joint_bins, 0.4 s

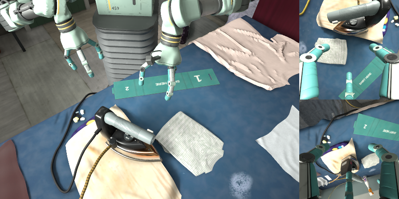R joints 92 30 -67 104 -127 120 128, 495 -77 228, 12 24 -96, 5 97 25, 109, tips 0 -63 148, 54 31 149, -54 31 149. L joints 109 42 -95 96 -114 93 -69, 588 199 238, 34 -15 -93, -11 -99 12, 110, tips 0 64 148, 54 -31 148, -54 -31 148. Torso joints 319. Base. Camera 1056 207 780, -60 -6 -80, -8 100 -1

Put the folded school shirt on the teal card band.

109 96 131 112 108 102 153 195 128 128 127 128 128 127 128 128 127 103 146 138 106 129 83 101 179 128 122 128 123 131 128 133 131 128 128 128 128 128
